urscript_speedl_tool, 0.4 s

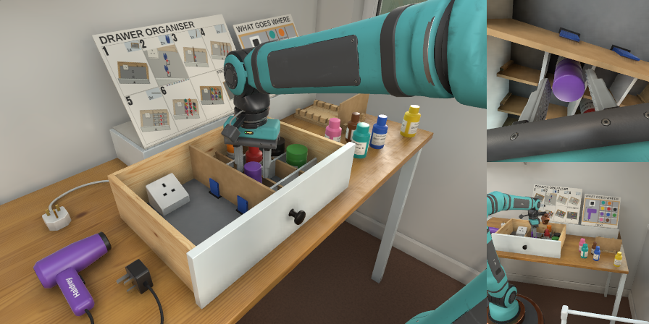R 8 396 593, 0 100 0, -96 0 27, 49. Base. Camera 500, -2 53 85, 100 4 0

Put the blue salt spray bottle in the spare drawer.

speedl(in_tool([-0.113, -0.066, -0.111, 0.00, 0.00, 0.00]), a=5)
rq_move(141)
set_base([0.000, 0.000, 0.000])
